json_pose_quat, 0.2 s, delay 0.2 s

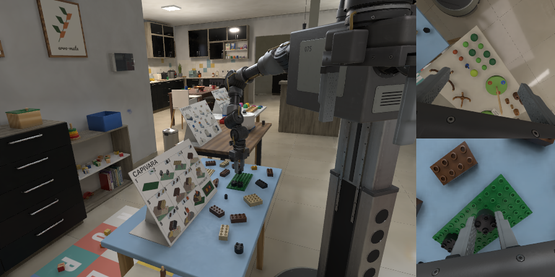R 213 -454 52, 0 0 -100, -93 -37 0, 30. L 411 418 536, 0 0 -100, 0 100 0, 110. Base. Camera 690 667 619, -25 -92 -30, -96 27 -3
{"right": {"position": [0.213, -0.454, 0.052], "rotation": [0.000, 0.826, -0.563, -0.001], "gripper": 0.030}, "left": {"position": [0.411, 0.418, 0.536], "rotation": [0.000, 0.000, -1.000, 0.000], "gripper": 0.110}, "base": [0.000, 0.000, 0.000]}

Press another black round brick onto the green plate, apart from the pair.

{"right": {"position": [0.212, -0.454, 0.043], "rotation": [0.000, 0.824, -0.567, -0.001], "gripper": 0.000}, "left": {"position": [0.410, 0.418, 0.537]}}
